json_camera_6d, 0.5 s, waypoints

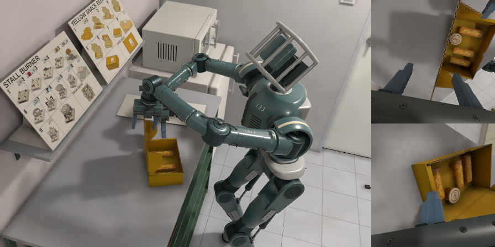R -104 58 1831, 5 99 9, 16 8 -98, 0. L -171 11 1571, -22 77 61, 96 7 26, 73. Base. Camera 1308, 5 -76 -64
{"right": {"position": [-0.104, 0.058, 1.831], "rotation": [0.985, -0.064, 0.159, 0.164, 0.083, -0.983], "gripper": 0.000}, "left": {"position": [-0.171, 0.011, 1.571], "rotation": [-0.156, -0.640, 0.752, 0.963, 0.070, 0.259], "gripper": 0.073}, "base": [0.000, 0.000, 0.000]}

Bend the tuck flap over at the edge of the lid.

{"right": {"position": [-0.103, 0.069, 1.839], "rotation": [0.985, -0.064, 0.159, 0.164, 0.083, -0.983], "gripper": 0.000}, "left": {"position": [-0.210, 0.071, 1.611], "rotation": [-0.157, -0.641, 0.752, 0.964, 0.067, 0.258], "gripper": 0.084}, "base": [0.000, 0.000, 0.000]}
